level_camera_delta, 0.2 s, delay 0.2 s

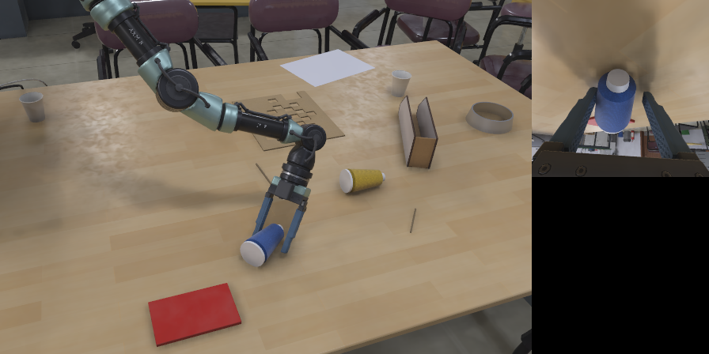R 32 764 774, -33 77 -55, 86 0 -52, 64. Camera 784, 2 60 80, 100 -3 0

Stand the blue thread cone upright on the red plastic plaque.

R494501503501504501456
